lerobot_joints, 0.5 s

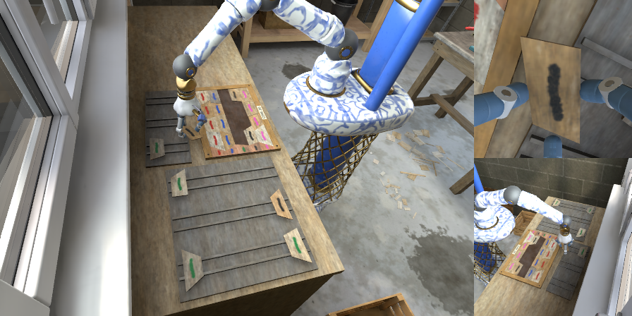R joints 11 58 25 77 -25 50 27, 620 56 52, 0 4 -100, 99 -12 0, 56, tips 0 -31 145, 30 16 145, -37 21 147. Torso joints 577. Base. Camera 703 814 781, -23 -61 -76, -96 25 10
{"j1.pos": 10.5, "j2.pos": 57.6, "j3.pos": 25.2, "j4.pos": 77.3, "j5.pos": -24.7, "j6.pos": 50.1, "j7.pos": 27.0, "grip.pos": 39, "thumb_x.pos": 0.0, "thumb_y.pos": -30.8, "thumb_z.pos": 144.9, "index_x.pos": 29.7, "index_y.pos": 16.2, "index_z.pos": 145.1, "middle_x.pos": -37.1, "middle_y.pos": 21.2, "middle_z.pos": 146.8, "t1.pos": 577.1, "forward.pos": 0.0, "left.pos": 0.0, "turn_left.pos": 0.0}

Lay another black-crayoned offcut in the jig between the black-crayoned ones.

{"j1.pos": 26.0, "j2.pos": 53.3, "j3.pos": 36.7, "j4.pos": 95.2, "j5.pos": -34.7, "j6.pos": 44.1, "j7.pos": -8.7, "grip.pos": 38, "thumb_x.pos": 0.0, "thumb_y.pos": -29.7, "thumb_z.pos": 145.1, "index_x.pos": 28.2, "index_y.pos": 14.7, "index_z.pos": 144.3, "middle_x.pos": -37.4, "middle_y.pos": 21.3, "middle_z.pos": 146.9, "t1.pos": 577.9, "forward.pos": 0.0, "left.pos": 0.2, "turn_left.pos": 0.0}
